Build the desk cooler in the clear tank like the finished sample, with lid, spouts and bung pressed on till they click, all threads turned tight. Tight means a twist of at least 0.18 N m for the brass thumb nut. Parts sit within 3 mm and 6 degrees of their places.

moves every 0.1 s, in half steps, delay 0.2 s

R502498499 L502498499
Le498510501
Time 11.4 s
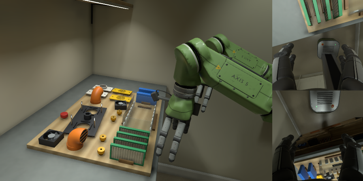C523 R587587434500600500452500412126t518426647i518574647m482574647r482426647e659545417 L540587361500600500548500588126t518574647i518426647m482426647r482574647e609543332

hold
R502500499 L502500499
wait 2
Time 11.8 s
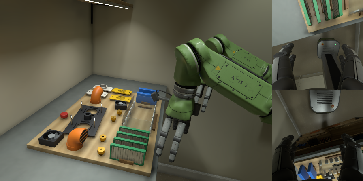C523 R587587434500600500452500412126t518426647i518574647m482574647r482426647e659545417 L540587361500600500548500588126t518574647i518426647m482426647r482574647e608544332

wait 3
B503498502
B510493510
B521485520
B532477530
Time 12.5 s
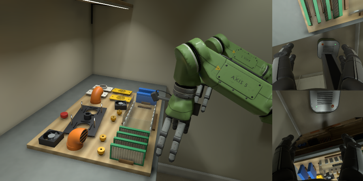C523 R586587434500600500452500412126t518426647i518574647m482574647r482426647e659545418 L540587360500600500548500588126t518574647i518426647m482426647r482574647e608544332

B542471538
B549467545
B553464549
B553464549
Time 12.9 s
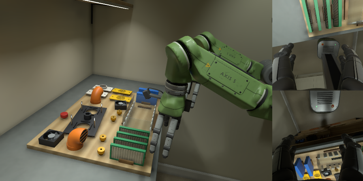C523 R572587443500600500461500408126t518426647i518574647m482574647r482426647e648545431 L533587365500600500539500592126t518574647i518426647m482426647r482574647e604544342

B551466547
B547469543
B539473537
B530479528
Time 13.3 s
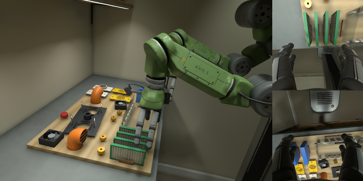C523 R548587455500600500474500403126t518426647i518574647m482574647r482426647e625545453 L520587372500600500526500597126t518574647i518426647m482426647r482574647e595544359

B519487518
B508494508
hold
hold
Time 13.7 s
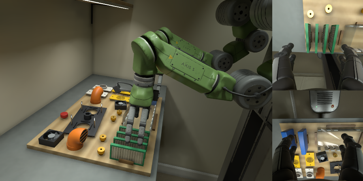C523 R535587459500600500482500402126t518426647i518574647m482574647r482426647e610545465 L513587375500600499518500598126t518574647i518426647m482426647r482574647e588544368

hold
hold
hold
hold
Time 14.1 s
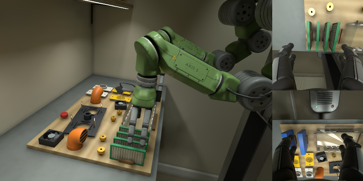C523 R537587457500600500482500402126t518426647i518574647m482574647r482426647e610545465 L515587373500600500518500598126t518574647i518426647m482426647r482574647e588544368

hold
hold
hold
hold
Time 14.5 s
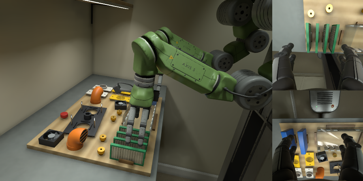C523 R535587458500600500482500402126t518426647i518574647m482574647r482426647e610545465 L513587374500600500518500598126t518574647i518426647m482426647r482574647e588544368

R500496500 L500496500
R500486502e498486500 L500484502e498486500
R500474502e500474500 L500474502e500474500
R502472500e500472500 L502474500e500472500
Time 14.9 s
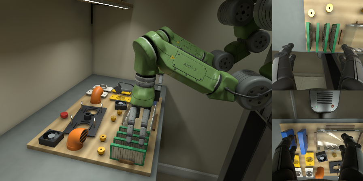C523 R536586458500600500482500402126t518426647i518574647m482574647r482426647e610545465 L514587374500600500518500598126t518574647i518426647m482426647r482574647e588544368

L504486499
hold
hold
hold
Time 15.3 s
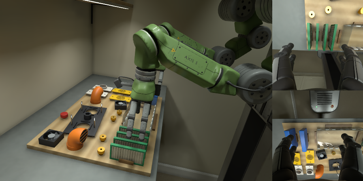C523 R536582458500600500482500402126t518426647i518574647m482574647r482426647e610540465 L514583374500600500518500598126t518574647i518426647m482426647r482574647e588539368

hold
R501498504502500500500t500505500i500495500m500495500r500505500 L503502504500524500500t500495500i500505500m500505500r500495500
R499498508504500499500t500510500i500490500m500490500r500510500 L503504508500548500500t500489500i500511500m500511500r500489500
R498500511506500499500t500511500i500489500m500489500r500511500e492504499 L502504510500558500500t500489500i500512500m500512500r500488500e498504500
R496500513508500499500t500509500i500489500m500489500r500511500 L502506512500558500500t500491500i500511500m500511500r500489500
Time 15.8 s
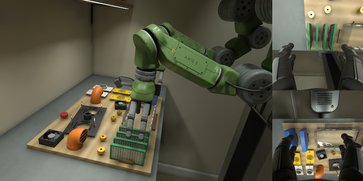C523 R536582458500600501482501402126t518428647i518572647m482572647r482428647e610540465 L514583374500600500525500597126t518572647i518428647m482428647r482572647e588540368

R496500515508500499500t500507500i500489500m500489500r500511500 L502506512500558500500t500494500i500511500m500511500r500489500
R497500517508500499500t500505500i500489500m500489500r500511500 L502506510500558500500t500495500i500511500m500511500r500489500
R495500517510502498500t500505500i500489500m500489500r500511500 L504506510500558500500t500494500i500511500m500511500r500489500
R495500517510502498500t500506500i500489500m500489500r500511500 L504506512500556500500t500493500i500511500m500511500r500489500
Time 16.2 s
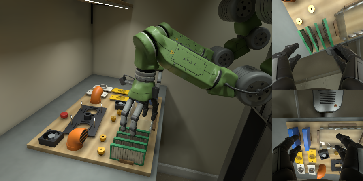C523 R535582461501600506482506402100t518441647i518557647m482557647r482443647e608540464 L514584377500600500562500578101t518559647i518443647m482443647r482557647e587541368

R497502517510500498500t500508500i500489500m500489500r500511500 L502506512502556500500t500492500i500511500m500511500r500489500
R497502517510500498500t500509500i500489500m500489500r500511500 L502504510502558500500t500492500i500512500m500512500r500488500
R495502517510500498500t500509500i500489500m500489500r500511500 L502504510500558502500t500491500i500512500m500512500r500488500e502498500
R495502517510500498500t500509500i500488500m500488500r500512500 L504506512500558502500t500491500i500512500m500512500r500488500
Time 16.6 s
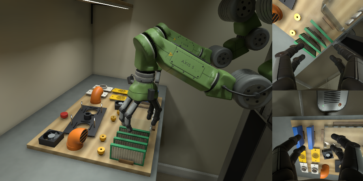C523 R533583465503599512481513403079t518449647i518544647m482544647r482456647e606540464 L514586379500600500589500546078t518551647i518457647m482457647r482543647e587544369

R497504517510500498500t500508500i500488500m500488500r500512500 L504506512500558500500t500491500i500512500m500512500r500488500
R495504517510502498500t500510500i500489500m500489500r500511500 L504508510500558500500t500489500i500513500m500513500r500487500
R495504517510502498500t500512499i500494499m500494499r500506499 L502506510500558500500t500488500i500513500m500513500r500487500
R495506517510500498500t500512499i500496499m500496499r500504499 L502506512500558500500t500487500i500506500m500506500r500494500
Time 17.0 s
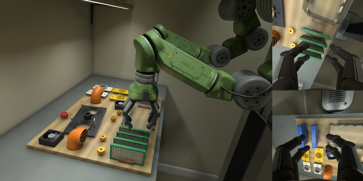C523 R532584469505598520481521404051t518462647i518528647m482528647r482472647e603539464 L514587381500600500600500499049t518538647i518473647m482473647r482527647e587545369

R495506517510500498500t500505499i500491498m500491498r500509498 L502506512500558500500t500487500i500506500m500506500r500494500
R495506517510500498500t500518494i500470488m500470488r500530488 L502506510500558500500t500493499i500503499m500503499r500497499
R497508517510500498500t500503501i500501501m500501501r500499501 L504506510500558500500t500488495i500521492m500521492r500479492
R498510514508500501500t500502500i500502501m500502501r500498501 L502506512500556502500t500497500i500501500m500501500r500499500e502502500
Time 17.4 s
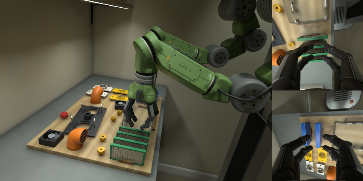C523 R530585473506596526481527406032t518473646i518522646m482522646r482478646e602539464 L514589384500600500593500463026t518523647i518482647m482482647r482518647e586547369

R498512512506500501500t500495503i500516505m500515505r500485505 L502508512500556502500t500494498i500507497m500507497r500493497e502498500
R499512508506500499500 L504508510500558500500t500482493i500521488m500521488r500479488e498504500
R499512506e496504499 L504508510500558500500t500500501i500494502m500494502r500506502e496514501
R499510504 L502506510500558500500
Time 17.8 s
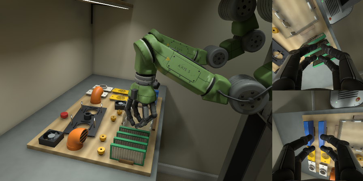C523 R529588476507594532481533407024t518478646i518518646m482518646r482482646e601541464 L514591386500600500566500425004t518513644i518493643m482493644r482507644e586549369

R500512502 L502506512500558500500t500506503
R502512500 L502508512500558500500
R504514499 L504510512500558500500
R502514500 L502510510500558502500
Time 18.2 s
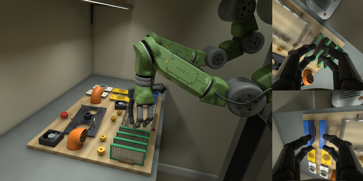C523 R529590477507594533481534408029t518477647i518522646m482522647r482478647e600541464 L514592388500600500534500406012t518515646i518487646m482486646r482514646e586551370

R502512500 L502514510500554502500
R502508500 L502516510500546500500
R502506500 L503510506500530500500
hold
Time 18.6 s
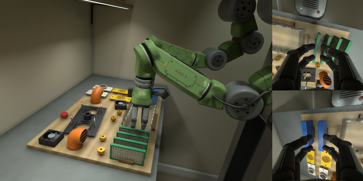C523 R529593477507594533481534408029t518477647i518522646m482522647r482478647e600543464 L514595390499600500493500400015t518515647i518485646m482485646r482515646e585554370

hold
hold
hold
R502498500
R504498501 L502498500
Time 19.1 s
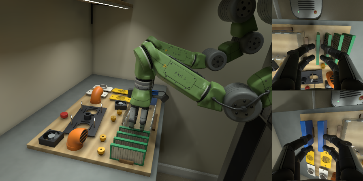C523 R529594477507594533481534408029t518477647i518522646m482522647r482478647e601543464 L514596391500600500480500402015t518515647i518485646m482485646r482515646e585555370

R504498501
hold
hold
R502518498502500500500
R501538496
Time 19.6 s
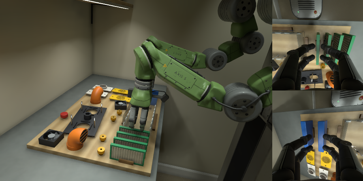C523 R529594477507594533481534408029t518477647i518522646m482522647r482478647e601543464 L514596391500600500480500402015t518515647i518485646m482485646r482515646e585555370

R500544498
R502540500
R502524500
hold
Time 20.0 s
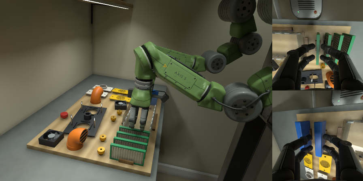C523 R529601477508594534481535408029t518477647i518522646m482522647r482478647e601546464 L514596391500600500480500402015t518515647i518485646m482485646r482515646e585555370

hold
hold
Rt500503500i500498500m500497500r500503500
Rt500506500i500496500m500495500r500506500
Ri500496500m500495500
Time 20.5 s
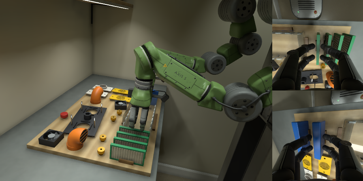C523 R529603477507594533481534408029t518477647i518522646m482522647r482478647e601548464 L514596391500600500480500402015t518515647i518485646m482485646r482515646e585555370

Rt500506500i500496500m500494500r500506500
Rt500504499i500496499m500494498r500506498
Rt500510496i500487495m500485494r500515494
Rt500516492i500478490m500477489r500524489
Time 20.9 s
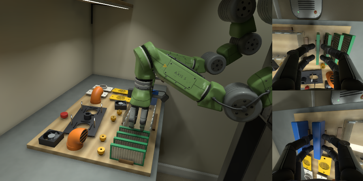C523 R529603477507594533481534408021t518482647i518519647m482518647r482481647e601548464 L514596391500600500480500402015t518515647i518485646m482485646r482515646e585555370

Rt500517492i500476489m500475488r500525488
Rr500524489
Rr500523489
hold
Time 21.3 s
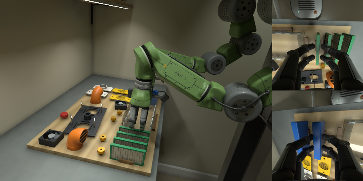C523 R529603477507594533481534408018t518484646i518518646m482517646r482484646e601548464 L514596391500600500480500402015t518515647i518485646m482485646r482515646e585555370

hold
R502496502
R502480500
R502458498
R500434490
R496422478500502502500
R494426461496502503500
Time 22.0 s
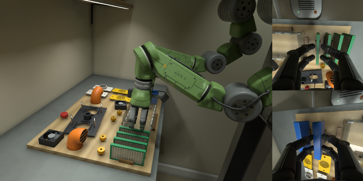C523 R529597476507594534481534408017t518484646i518518646m482517646r482484646e601545464 L514596391500600500480500402015t518515647i518485646m482485646r482515646e585555370

R489440445494500501500
R487462431492500501500
R486480423490500502500
R487496429490500502500
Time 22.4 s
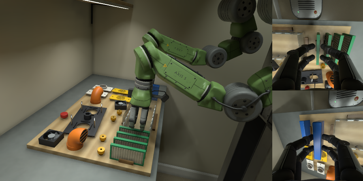C523 R527584467506595531480532407017t518484646i518518646m482517646r482484646e597538462 L514596391500600500480500402015t518515647i518485646m482485646r482515646e585555370

R491504445492500501500
R497504470
R500500490
hold
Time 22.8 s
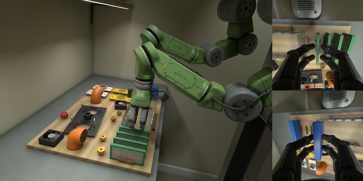C523 R524583455505596526480527406017t518484646i518518646m482517646r482484646e594538460 L514596391500600500480500402015t518515647i518485646m482485646r482515646e585555370

hold
R502500502500500498500
R502504500503498495500
R500506500505498493500
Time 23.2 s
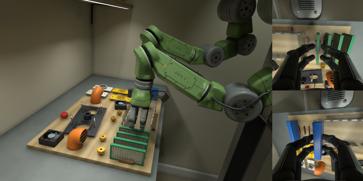C523 R524583453505597525480526405017t518484646i518518646m482517646r482484646e593538459 L514596391500600500480500402015t518515647i518485646m482485646r482515646e586555370

R500510500503500493500t500515494i500476489m500474488r500522491
R502526500501500496500
R502542500502500498500
R504542499e500516500
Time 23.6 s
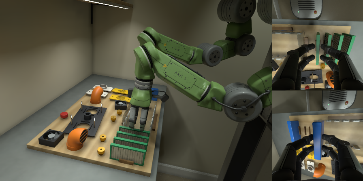C523 R524585453509596528482529406017t518484646i518518646m482517646r482484646e591538459 L514596391500600500480500402015t518515647i518485646m482485646r482515646e585555370

R502530500e502506502
R504526499
R504530501
R502530500
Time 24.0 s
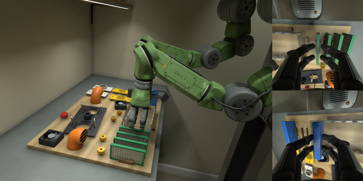C523 R524593453511595528482530406017t518484646i518518646m482517646r482484646e591541458 L514596391500600500480500402015t518515647i518485646m482485646r482515646e586555370

R502530500
R502518500
hold
hold
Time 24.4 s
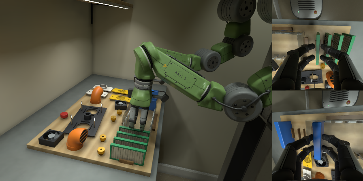C523 R524600453511595528482530406017t518484646i518518646m482517646r482484646e591544458 L514596391500600500480500402015t518515647i518485646m482485646r482515646e586555370

L504510499
L506522499500500498500
L504528499
L502524500
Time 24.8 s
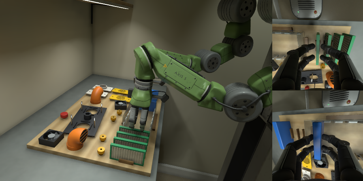C523 R524600453510595529482530406017t518484646i518518646m482517646r482484646e591545458 L515597391500600500480500402015t518515647i518485646m482485646r482515646e586555370

L502514500
hold
hold
hold
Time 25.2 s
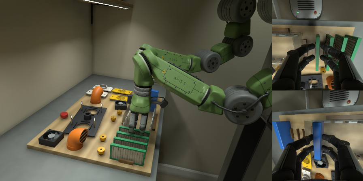C523 R524600453510595529482530406017t518484646i518518646m482517646r482484646e591545458 L515602391501600500480500402015t518515647i518485646m482485646r482515646e586557370

Rt500508497i500487495m500486495r500511496 Lt500495500i500504500m500505500r500495500
Rt500501500i500499500m500499500r500501500
Rt500499500i500501500m500501500r500499500 Lt500495500i500505500m500505500r500495500
Rt500499500i500501500m500501500r500498500 Lt500499500i500502500m500501500r500498500
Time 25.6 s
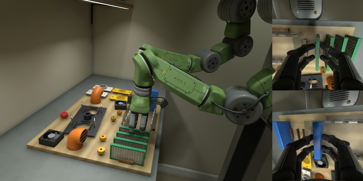C523 R524600453510595529482530406018t518484646i518518646m482517647r482484646e591545458 L515602391501600500480500402013t518514647i518486646m482486647r482514647e586557370

Rt500498500i500502500m500501500r500498500 Lt500496498i500506497m500507497r500494497
Rt500498499m500502499r500497500 Lt500491496i500512494m500513494r500488494
Rt500497499i500503499m500503499r500495500 L502500502t500488494i500516492m500517492r500483492
Ri500501500 Lt500489495r500484493
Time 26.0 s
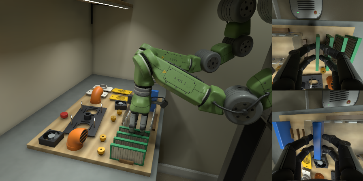C523 R524600453510595528482530406023t518481647i518520646m482520647r482483646e591545458 L515602391501600500480500402007t518511647i518489646m482489647r482511646e586557370

Rm500502500r500494500
Rr500494501
hold
Rr500494501
R503492504
R503476504
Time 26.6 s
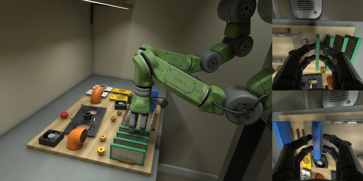C523 R524600453510595528482530406027t518479646i518522646m482522646r482480645e591545458 L515602391501600500480500402005t518510646i518489646m482489646r482510646e586557370

R502466510496500501500r500495501 L502484502
R501464518492500501500r500498501 L503460504
R499468535486500504500t500499501r500501501 L506434511
R500476551479502507500i500501500r500502500 L510416525500500502500
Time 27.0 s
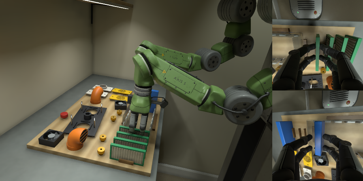C523 R524596454510596527482528406027t518479646i518522646m482522646r482475646e592542459 L515600391500600500480500402005t518510646i518489646m482489646r482510646e586556370

R500484565475502508500 L514414548
R505490568473500506500t500499500 L517426570500500502500
R507496570473500508500 L520446588501500504500
R511500569473500508500 L524466597501500506500
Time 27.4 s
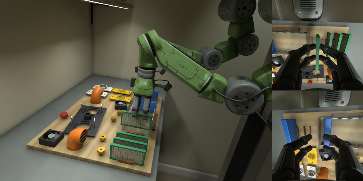C523 R523591463506599514481515403029t518478647i518522646m482523646r482476647e595543463 L516585396499600501480500402005t518510646i518489646m482489646r482510646e585548371

R515504566473500508500 L524482601503500506500
R518504564473500508500e508506509 L525494603503500506500e492478524
R522506563473500508500e508500515 L525506603503500506500
R527508565473502508500e505498517 L525514603503500506500
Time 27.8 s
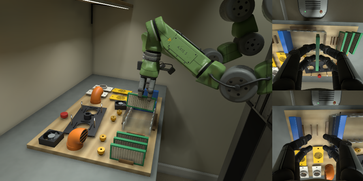C523 R525591477500600493481493402030t518477646i518523647m482523646r482477646e599544467 L520577416495600501480500402005t518510646i518489646m482489646r482510646e583542375

R528510558475502506500e501498518 L525520593503500506500
R526508550479500505500e499498516 L521518578e491504532
R520504535485500505500e498498512 L513514553503500504500e493500521
Re499498506 L506506523
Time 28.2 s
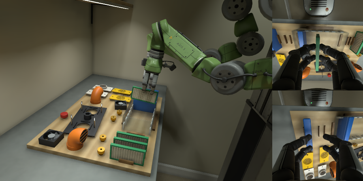C523 R530593490495596473481472406030t518477646i518523647m482523646r482477646e600544471 L525579437491600501480499402005t518510646i518489646m482489646r482510646e580541382

R504500499
hold
hold
hold
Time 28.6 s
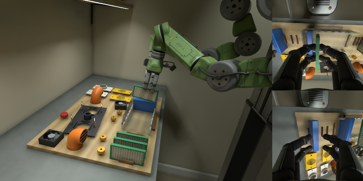C523 R532594495493594466481465408030t518477646i518523647m482523646r482477646e600544472 L527581445490599502480500402005t518510646i518489646m482489646r482510646e579540385

L501502496500502498500
L503504493499502496500
L503508493
L503510495
